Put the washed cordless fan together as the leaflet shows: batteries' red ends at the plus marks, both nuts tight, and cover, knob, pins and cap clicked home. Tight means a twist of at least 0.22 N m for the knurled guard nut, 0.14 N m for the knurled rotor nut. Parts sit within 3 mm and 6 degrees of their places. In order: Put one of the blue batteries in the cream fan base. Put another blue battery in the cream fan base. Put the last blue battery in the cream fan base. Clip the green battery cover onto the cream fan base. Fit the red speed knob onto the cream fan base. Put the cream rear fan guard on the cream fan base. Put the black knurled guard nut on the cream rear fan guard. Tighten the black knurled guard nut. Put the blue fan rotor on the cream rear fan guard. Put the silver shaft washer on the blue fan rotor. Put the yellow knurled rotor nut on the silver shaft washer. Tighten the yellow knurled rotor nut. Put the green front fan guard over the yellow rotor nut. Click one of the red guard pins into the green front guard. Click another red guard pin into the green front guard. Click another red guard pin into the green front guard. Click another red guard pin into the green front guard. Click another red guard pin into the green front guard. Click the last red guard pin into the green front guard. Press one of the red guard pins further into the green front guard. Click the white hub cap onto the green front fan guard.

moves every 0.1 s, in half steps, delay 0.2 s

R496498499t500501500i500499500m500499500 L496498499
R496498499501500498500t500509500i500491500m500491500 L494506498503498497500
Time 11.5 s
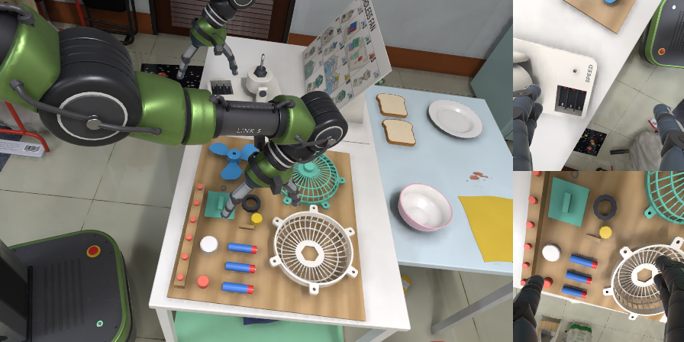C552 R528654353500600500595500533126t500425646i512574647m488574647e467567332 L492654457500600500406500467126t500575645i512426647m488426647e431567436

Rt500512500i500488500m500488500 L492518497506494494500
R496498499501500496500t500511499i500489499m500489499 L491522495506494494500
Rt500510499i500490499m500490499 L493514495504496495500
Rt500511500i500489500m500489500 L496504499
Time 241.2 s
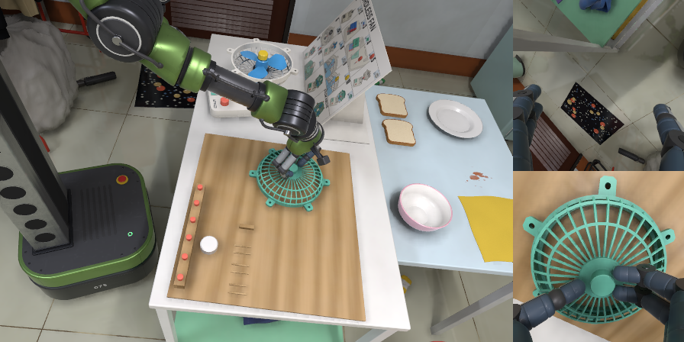C552 R552678396496600497420495440020t500482626i512520629m488519629e463582391 L450703546532592522424539448126t500575645i512426647m488426647e385596504

hold
Rt500511494i500489496m500488495
R497490501
R497474501t500512494m500488495
R497452503501494498500
R496428505501484498500
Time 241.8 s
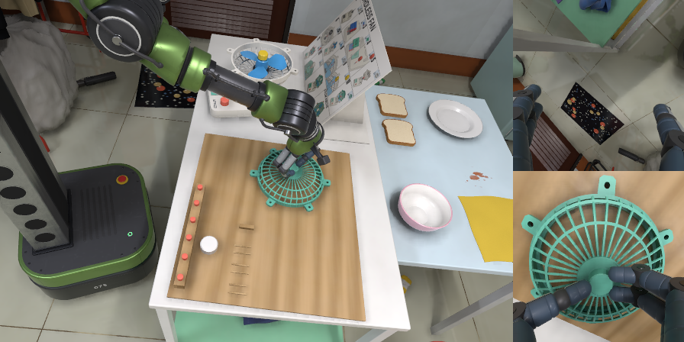C552 R552677396495600497420494440017t500484626i512518630m488518630e462583391 L450703546532592522424539448126t500575645i512426647m488426647e385596504

R494404511500472500500t500509496i500489494
R490386522500460500500t500507497
R485378537500448500500t500506498i500490494m500489494
R481378553500440500500i500490495
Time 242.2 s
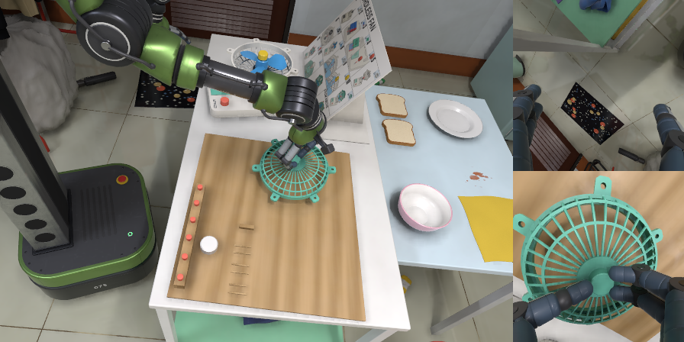C552 R552665398497600497427495432016t500486625i512519631m488518631e456586392 L450703546532592522424539448126t500575645i512426647m488426647e385596504

R477386566499434502500t500506498i500491495m500490494
R472396581499428502500
R469406593499424502500
R466418604499422502500t500506498i500492496m500491495
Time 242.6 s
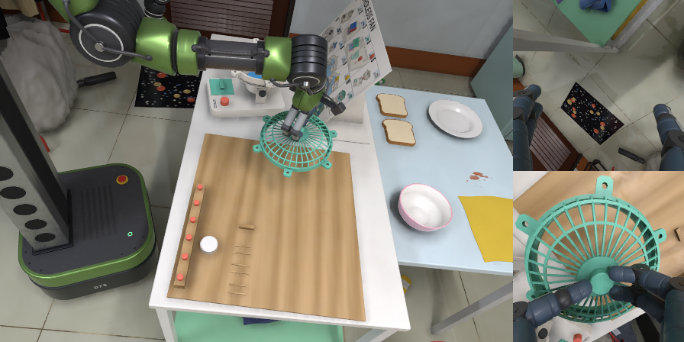C552 R549645407498600495454495411016t500485627i512519630m488518630e455587394 L450703546532592522424539448126t500575645i512426647m488426647e385596504

R463432612499420502500
R460446620501420503500
R459458623501420503500t500506497i500493496
R458472627501422503500m500492495
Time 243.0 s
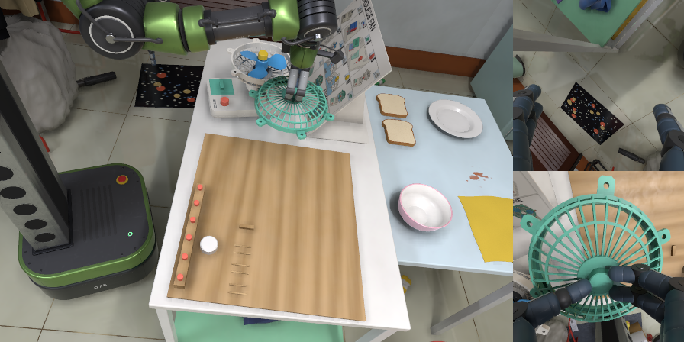C552 R543632424501600494498494400017t500484628i512518630m488518630e457585400 L450703546532592522424539448126t500575645i512426647m488426647e385596504

R457482629499424502500
R457494629499428502500
R458502625499434502500
R458510621501442503500t500505498m500492496
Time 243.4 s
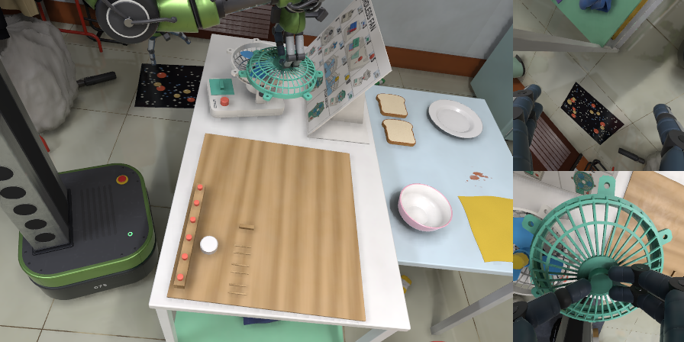C552 R537627446503600494543494410017t500484628i512518630m488518630e461582410 L450703546532592522424539448126t500575645i512426647m488426647e385596504

R462516608502452501500t500505497i500494496
R468520592502460501500
R474528567502472501500t500506497
R483534543502484501500
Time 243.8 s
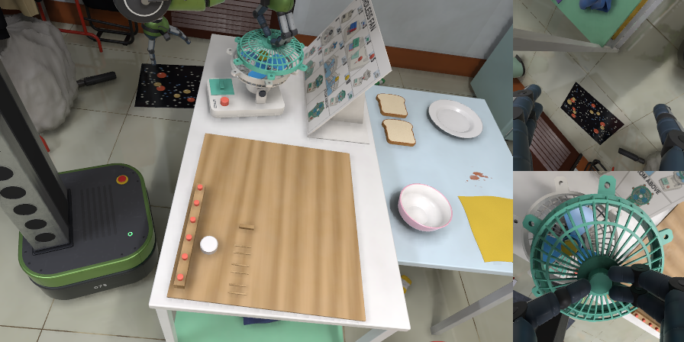C552 R530629466504600495570494429017t500483628i512518630m488517630e463578419 L450703546532592522424538448126t500575645i512426647m488426647e385596504

R490538522500492500500t500508496i500492496m500491495
R495536507
R497528501
hold
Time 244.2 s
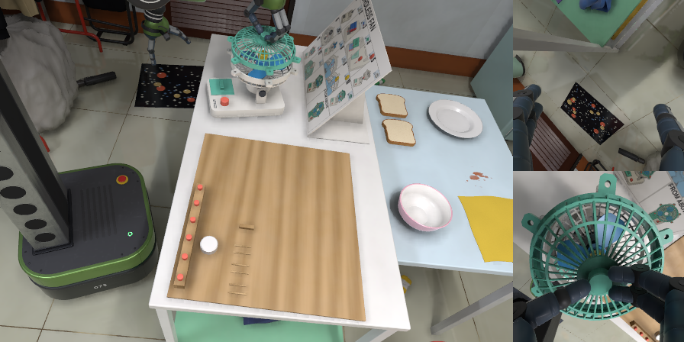C552 R528635474504600496577494437017t500483627i512518630m488517630e464576423 L450703546532592522424539448126t500575645i512426647m488426647e385596504

hold
hold
hold
hold
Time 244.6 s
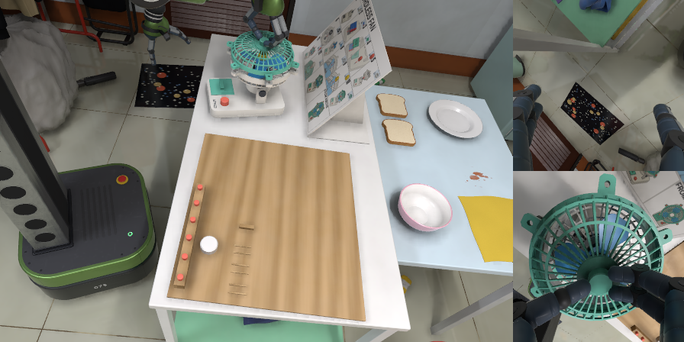C552 R528638474504600496577494437017t500484627i512518630m488517630e464576423 L450703546532592522424538448126t500575645i512426647m488426647e385596504

hold
R499498497
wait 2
R501504496499498502500
R502508494497496501500
R502512494
R501512496
R499512497
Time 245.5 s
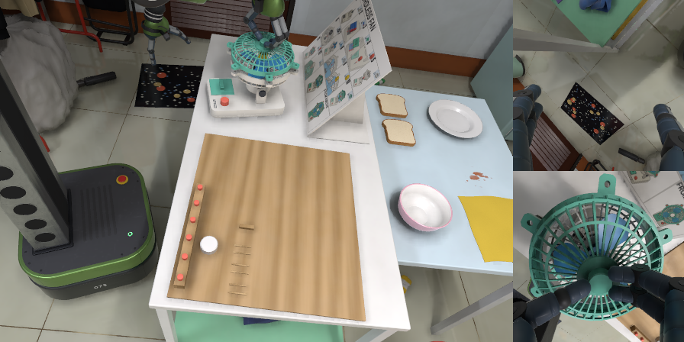C552 R529639474504600495578494438017t500484627i512518630m488517630e465575423 L450703546532592522424539448126t500575645i512426647m488426647e385596504

R498510499500500500500
R498508499
hold
hold
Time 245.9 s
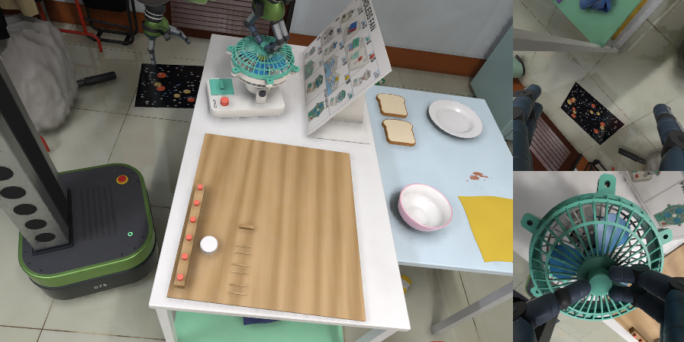C552 R529642473503600494578494438017t500484627i512518630m488517630e465574424 L450703546532592522424539448126t500575645i512426647m488426647e385596504

hold
Rt500506497i500494497m500493496
Rt500502499i500498499m500497499
Rt500499500i500501500m500501500
Rt500498500i500502500m500502500
Rt500497500i500504500m500504500
Rt500496500i500505500m500505500
Rt500493501i500505500m500506500
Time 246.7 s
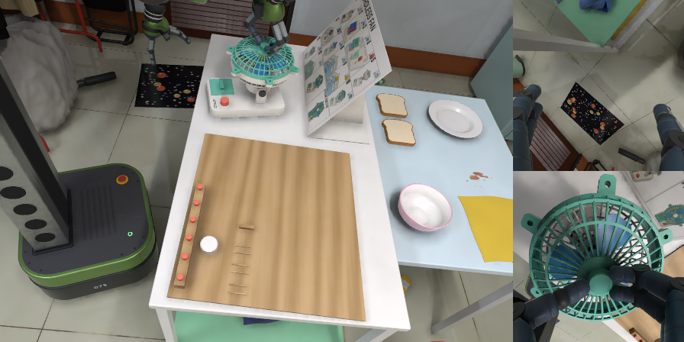C552 R529642474503600494578494438020t500482627i512520630m488519630e466574424 L450703546532592522424539448126t500575645i512426647m488426647e385596504

Rm500504500
Rt500496501
Rt500498501
R497496497t500499501
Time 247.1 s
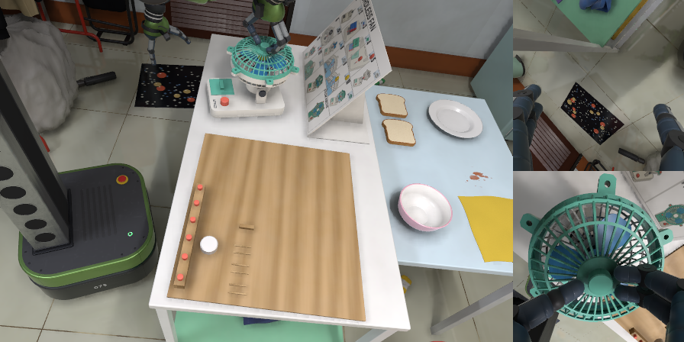C552 R529642474503600494578494438033t500475628i512525630m488525630e466574424 L450703546532592522424539448126t500575645i512426647m488426647e385596504

R497482497i500500501
R498468495501498498500
R493460485505492491500
R487462472510482482500
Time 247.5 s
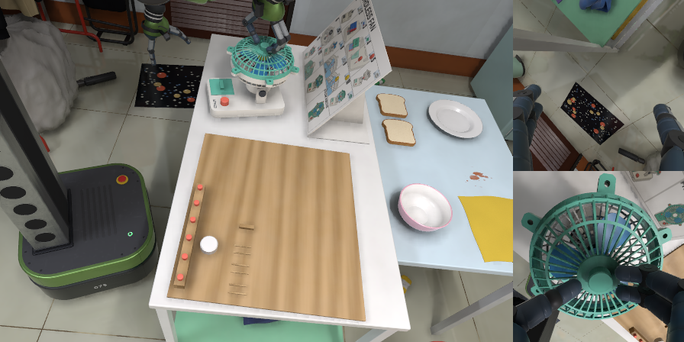C552 R529640473504600494578494438034t500474629i512525631m488525630e465575423 L450703546532592522424538448126t500575645i512426647m488426647e385596504

R477472452518470468500
R472482439522462455500
R466494427520454441500
R464502422516448436500
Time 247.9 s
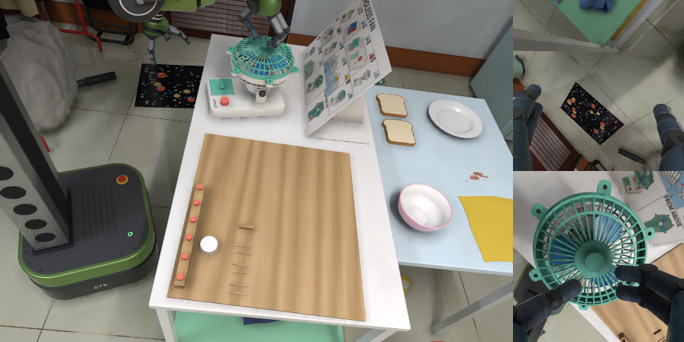C552 R527635467520598505585485449034t500474629i512525631m488525630e454584415 L450703546532592522424538448126t500575645i512426647m488426647e385596504

R462512415503442437500
R463518413488436443500
R465524413474432453500
R466528416463430461500
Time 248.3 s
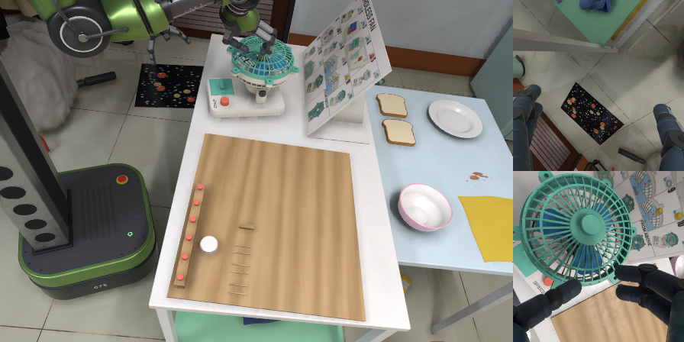C552 R521636454549585521587455477034t500474629i512525631m488525630e431594403 L450703546532592522424539448126t500575645i512426647m488426647e385596504

R467532419454430469500
R468534421449430476500
R471532424445430483500
R473532427445430489500
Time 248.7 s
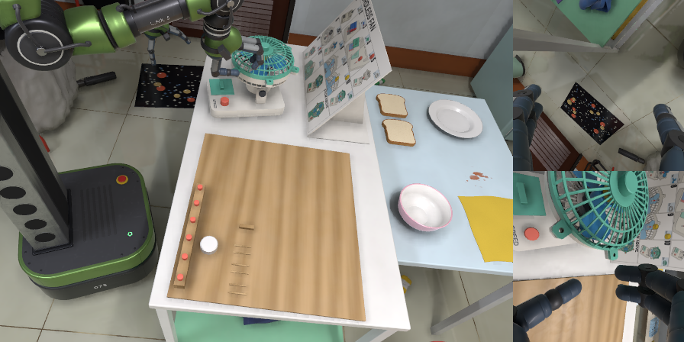C552 R516641440557579524575439525034t500474629i512525631m488525630e419597397 L450703546532592522424538448126t500575645i512426647m488426647e385596504

R474532429444428495500
R474534429445428500500
R475534432446428504500
R475534432448426509500
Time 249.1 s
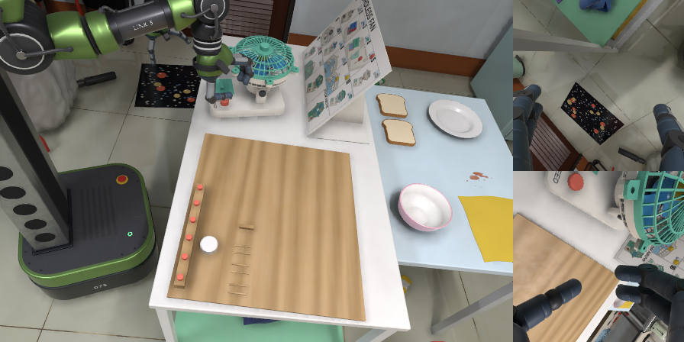C552 R511647428551584521552451570034t500474629i512525631m488525630e413597394 L450703546532592522424539448126t500575645i512426647m488426647e385596504

R475534432450426514500
R478536431455424518500
R478536431459422520500
R476538430464420523500
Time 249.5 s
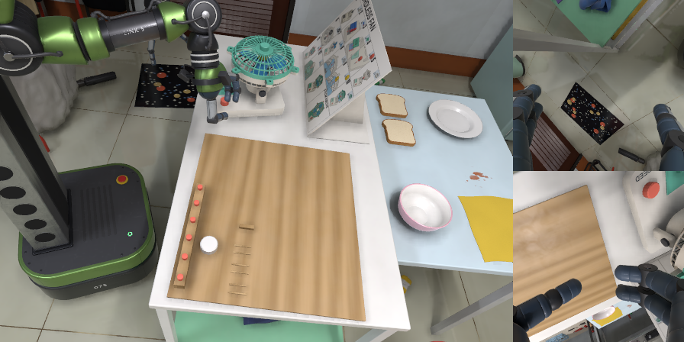C552 R507653416536592515516478596034t500474629i512525631m488525630e410597393 L450703546532592522424539448126t500575645i512426647m488426647e385596504

R473538427468420525500
R474540423472420526500
R472542418478418526500
R470544415483418524500
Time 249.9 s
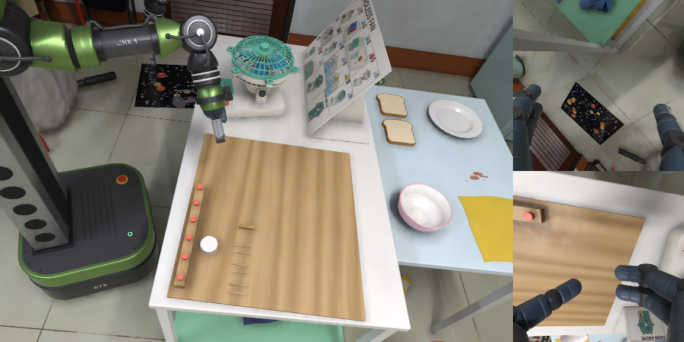C552 R503660404516598509471496596034t500474629i512525631m488525630e406597392 L450703546532592522424539448126t500575645i512426647m488426647e385596504

R470544415488422521500
R470542417492430516500
R474540429497444509500
R478538441499458504500
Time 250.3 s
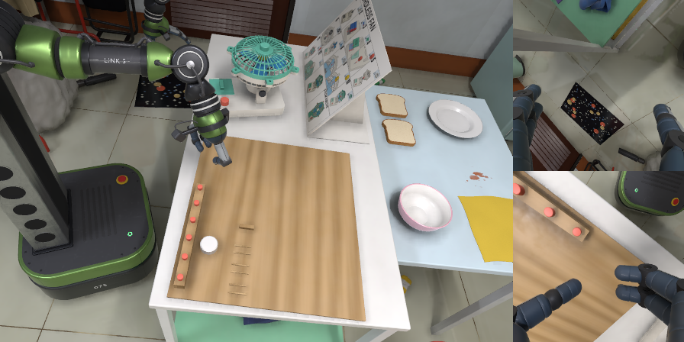C552 R498668390499600505432496573034t500474629i512525631m488525630e401596393 L450703546532592522424539448126t500575645i512426647m488426647e385596504

R483538462499474502500
R490532480
R496522492
hold
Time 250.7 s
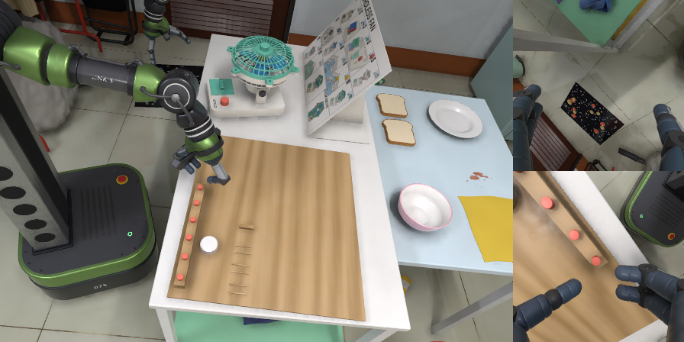C552 R494674382496600504419494558034t500474629i512525631m488525630e399596394 L450703546532592522424539448126t500575645i512426647m488426647e385596504

hold
R498500499
hold
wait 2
R497510501t500504500i500495499m500496500
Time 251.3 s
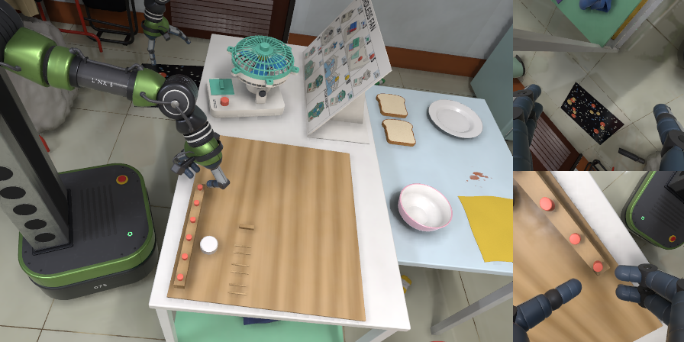C552 R495676382496600504419494558034t500474629i512525631m488525630e399596394 L450703546532592522424539448126t500575645i512426647m488426647e385596504

R497522501498500499500t500505500m500495500
R497530501t500505500i500495500
R498534499t500504498i500497499m500497499
R498532499t500501500i500499500m500499500
R498528499t500503499i500498499m500497499
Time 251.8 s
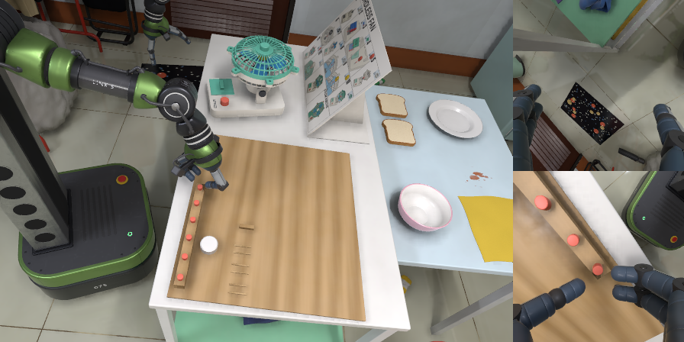C552 R494679382496600503419495558024t500479629i512520630m488521630e400596394 L450703546532592522424539448126t500575645i512426647m488426647e385596504

Rt500500502i500500501m500500501
Rt500499501
hold
R498500499
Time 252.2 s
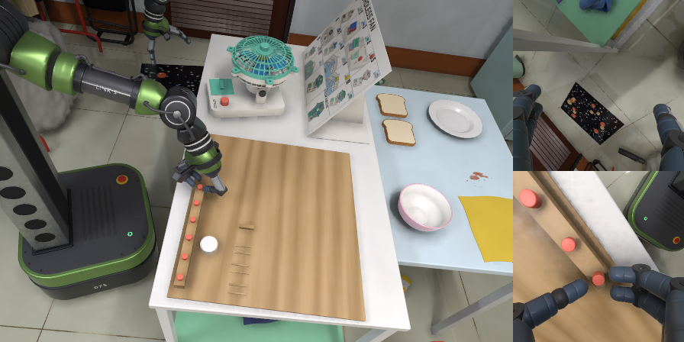C552 R494684382496600503419495558022t500480629i512519630m488519630e402596394 L450703546532592522424539448126t500575645i512426647m488426647e385596504

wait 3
Rt500504500i500495500m500496500
Rt500505500m500495500
Rt500505500i500495500m500495500
Rt500505500i500495500m500495500
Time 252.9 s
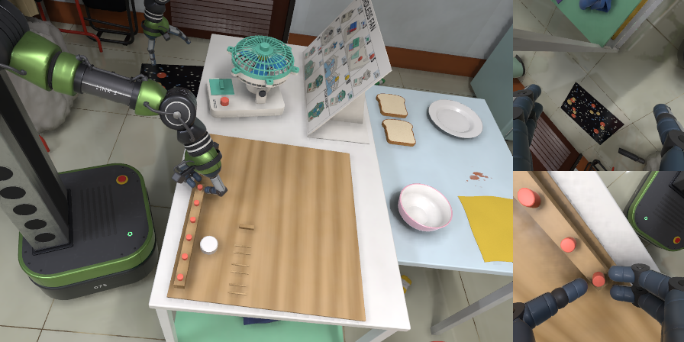C552 R494684382496600503419495558017t500482630i512516631m488517631e402596394 L450703546532592522424539448126t500575645i512426647m488426647e385596504

Rt500505500i500495500m500495500
Rt500503500i500495500m500495500
Rt500500499i500494500m500495500
Ri500500499m500495499
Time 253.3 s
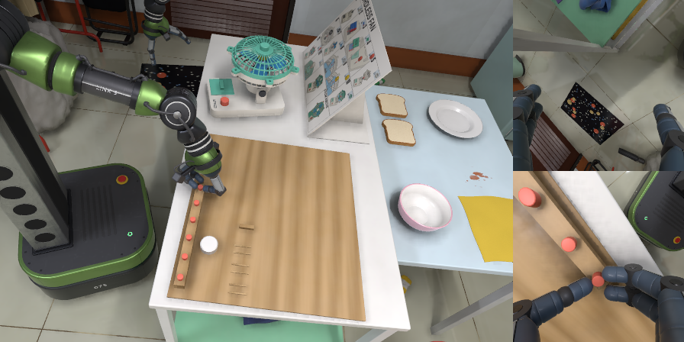C552 R495684382496600503419495558008t500486630i512511631m488511631e402596394 L450703546532592522424539448126t500575645i512426647m488426647e385596504

Rm500495500
Rt500503499i500498499m500500499
Rt500505498i500495499m500500499
Ri500496499
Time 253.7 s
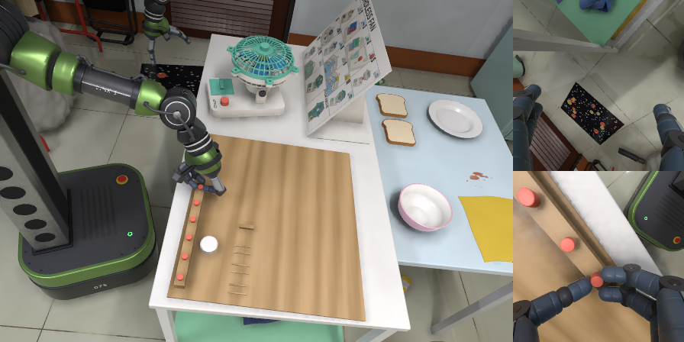C552 R494684382496600503419495558007t500485630i512511631m488506630e402596394 L450703546532592522424539448126t500575645i512426647m488426647e385596504

hold
R496492501t500503498
R496484501
R497480501t500504498
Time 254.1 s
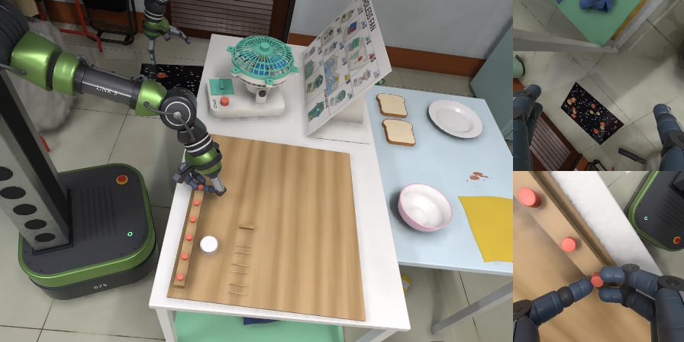C552 R495684382496600503419495558006t500486630i512510631m488507630e402596394 L450703546532592522424539448126t500575645i512426647m488426647e385596504

R500478500
R500478500t500502499
R498478499t500501500
R498476499
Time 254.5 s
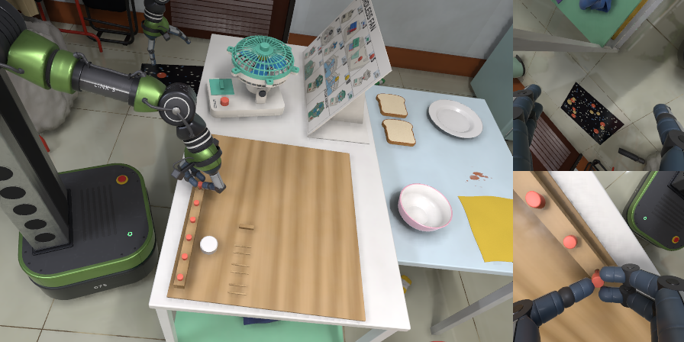C552 R494680382496600503419495558004t500487629i512510631m488507630e400596394 L450703546532592522424539448126t500575645i512426647m488426647e385596504

R498474499
R501464509500498500500
R504454525
R512446551500494500500
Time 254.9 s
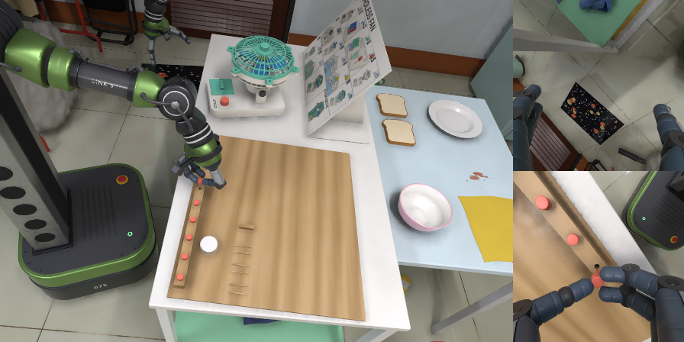C552 R494676382496600503419495558005t500487629i512510631m488507630e399596394 L450703546532592522424539448126t500575645i512426647m488426647e385596504

R518440574502492501500
R524438595502490501500
R526436609501490503500t500502499i500496498
R527436616501488503500t500503499
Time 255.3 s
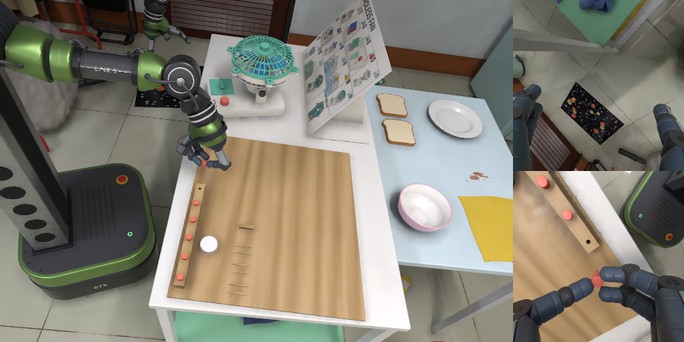C552 R497666393496600503416495555005t500487629i512510631m488507630e400596392 L450703546532592522424539448126t500575645i512426647m488426647e385596504

R528434620501488503500i500495497m500499499
R528436620502486501500t500503498
R528436620504484501500t500504498i500494496
R526438619503484503500m500499500
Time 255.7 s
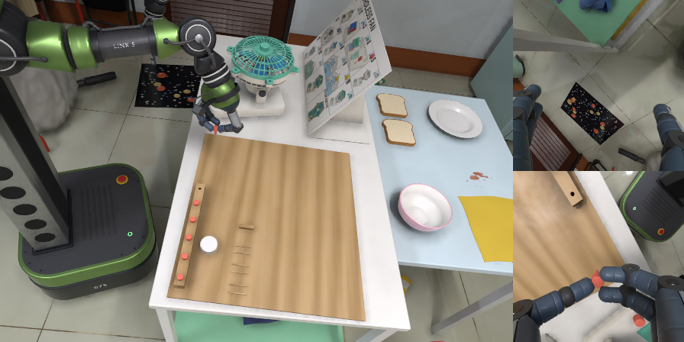C552 R502655413495600502413494548004t500487629i512510631m488506629e408597392 L450703546532592522424539448126t500575645i512426647m488426647e385596504

R526440619503484503500
R528442620501484503500i500493496
R530442621501482503500t500502500i500494497
R529444623501482503500t500500501i500495498m500501501
